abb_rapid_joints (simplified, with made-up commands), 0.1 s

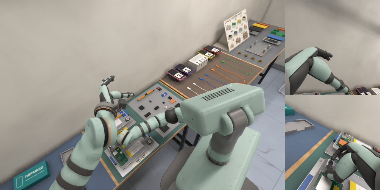R joints 62 5 -61 73 38 -80 118, 532 139 32, 7 40 -91, 99 -17 0, 7, tips 15 25 90, 16 51 92, 5 38 55. L joints 91 75 -31 127 -116 58 -86, 392 47 563, 7 -93 -37, -97 2 -24, 81, tips 13 10 103, 18 -89 104, 3 -89 105. Torso joints 264. Base. Camera 58 286 942, 48 -49 -73, -76 -64 -7
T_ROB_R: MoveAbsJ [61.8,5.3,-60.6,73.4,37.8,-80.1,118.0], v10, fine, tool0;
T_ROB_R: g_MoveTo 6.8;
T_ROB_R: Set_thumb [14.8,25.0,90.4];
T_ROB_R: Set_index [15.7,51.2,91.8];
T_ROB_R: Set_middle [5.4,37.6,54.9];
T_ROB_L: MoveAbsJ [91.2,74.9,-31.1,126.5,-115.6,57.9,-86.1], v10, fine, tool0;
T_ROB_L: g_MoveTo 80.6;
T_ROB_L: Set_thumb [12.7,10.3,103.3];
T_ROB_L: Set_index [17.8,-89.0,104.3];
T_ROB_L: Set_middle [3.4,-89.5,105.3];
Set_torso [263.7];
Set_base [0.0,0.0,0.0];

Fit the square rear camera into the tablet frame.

T_ROB_R: MoveAbsJ [61.7,5.6,-60.5,73.8,37.9,-80.3,118.0], v20, fine, tool0;
T_ROB_R: g_MoveTo 0.0;
T_ROB_R: Set_thumb [14.8,27.8,88.7];
T_ROB_R: Set_index [16.2,47.8,90.0];
T_ROB_R: Set_middle [5.4,37.6,54.6];
Set_base [-0.1,0.0,0.0];
